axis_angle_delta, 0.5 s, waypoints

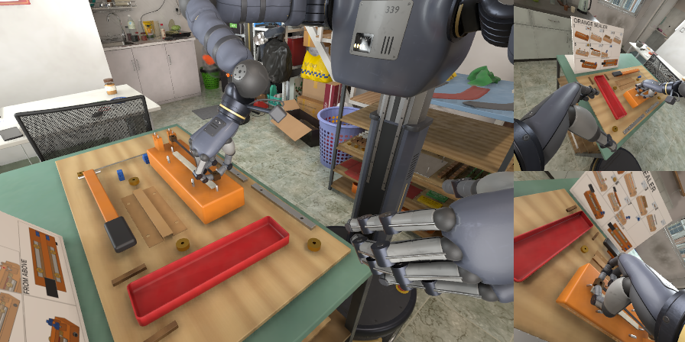R 531 -85 104, 0 -16 -99, 100 7 -2, 4, tips 19 33 107, 18 59 109, 6 44 63, -10 42 56, -22 42 51. L 517 298 255, -36 -74 -57, -93 31 18, 96, tips 15 12 123, 21 -106 124, 4 -106 125, -13 -107 122, -28 -104 102. Base. Camera 766 371 441, -51 -67 -54, -78 63 -3

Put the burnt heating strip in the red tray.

right position: -0.9 4.0 1.1; rotation: 0.03 0.07 1.00 25.2; gripper: 0.0; thumb: 0.2 2.6 -1.8; index: 0.6 -2.6 -2.1; middle: 0.0 0.0 0.0; ring: 0.0 -0.1 0.0; little: 0.1 -0.1 0.1
left position: 0.0 0.0 0.0
base: 0.0 0.0 0.0
